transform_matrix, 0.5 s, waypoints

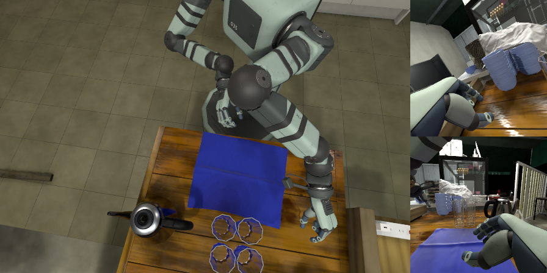R 299 210 849, -6 83 -56, 93 25 26, 34, tips 13 16 104, 18 62 105, 4 63 106, -11 63 102. L 365 603 876, 47 27 -84, -16 -91 -38, 15, tips 12 -20 105, 13 -59 106, 5 -37 62, -8 -34 56. Camera 572 417 1548, -20 -30 -93, -81 59 -2
right matrix: -0.353 0.934 -0.062 0.299 0.505 0.246 0.827 0.210 0.788 0.261 -0.558 0.849; gripper: 0.034; thumb: 0.013 0.016 0.104; index: 0.018 0.062 0.105; middle: 0.004 0.063 0.106; ring: -0.011 0.063 0.102
left matrix: 0.866 -0.160 0.474 0.365 -0.315 -0.911 0.267 0.603 0.389 -0.381 -0.839 0.876; gripper: 0.015; thumb: 0.012 -0.020 0.105; index: 0.013 -0.059 0.106; middle: 0.005 -0.037 0.062; ring: -0.008 -0.034 0.056

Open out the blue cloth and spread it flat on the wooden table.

right matrix: -0.353 0.934 -0.062 0.298 0.504 0.246 0.828 0.209 0.788 0.261 -0.557 0.848; thumb: 0.013 0.015 0.104; index: 0.018 0.063 0.105
left matrix: 0.866 -0.161 0.474 0.365 -0.316 -0.910 0.268 0.602 0.388 -0.381 -0.839 0.875; middle: 0.005 -0.036 0.062
